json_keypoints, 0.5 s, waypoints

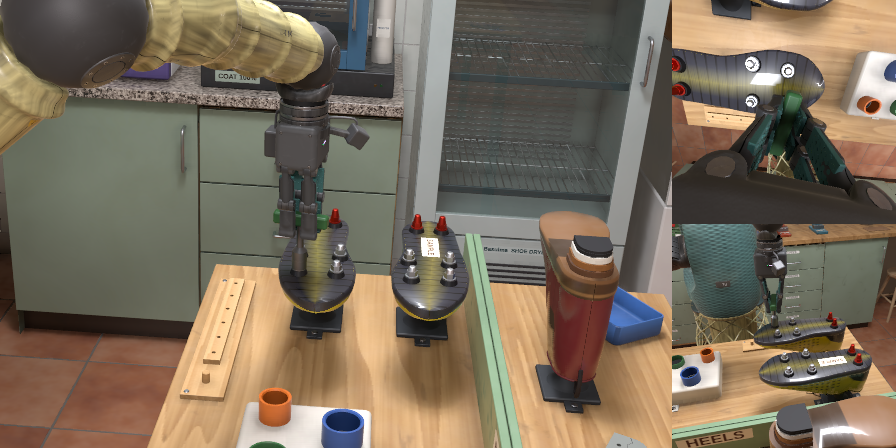R 623 154 227, 1 1 -100, -19 -98 -1, 15. Camera 686 -1071 763, -1 92 -40, 100 3 5
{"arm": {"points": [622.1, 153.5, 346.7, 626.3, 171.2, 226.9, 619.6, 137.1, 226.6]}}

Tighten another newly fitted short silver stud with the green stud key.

{"arm": {"points": [622.2, 154.0, 369.6, 620.5, 164.1, 249.6, 626.0, 144.9, 249.6]}}
